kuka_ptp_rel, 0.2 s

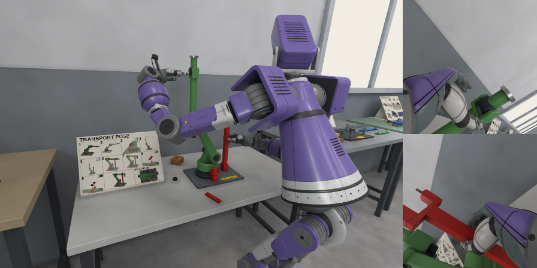R joints 25 19 -7 90 111 -38 1, 515 -93 228, 15 99 3, 99 -15 -1, 23, tips 12 28 124, 21 66 125, 4 66 125, -10 43 56. L joints 73 43 -7 86 112 -67 48, 556 204 604, -13 -99 1, -99 13 0, 72, tips 15 -3 124, 24 -90 125, 6 -90 125, -10 -40 66. Torso joints 462. Base. Camera -410 723 614, 79 -54 -29, -55 -83 4

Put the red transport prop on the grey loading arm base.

R: PTP_REL {A1 0.09, A2 -1.12, A3 0.72, A4 -2.27, A5 0.92, A6 -1.43, A7 -2.63}
R: GRIP(8.6)
